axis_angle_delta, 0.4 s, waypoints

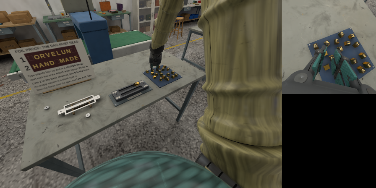R 781 -392 93, 44 -23 -87, -48 -88 -1, 25. Base. Camera 126 -29 542, 65 -25 -72, -36 -93 0

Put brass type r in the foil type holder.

position: 1.7 -5.7 -0.4; rotation: -0.01 0.01 -1.00 38.7
base: 0.0 0.0 0.0
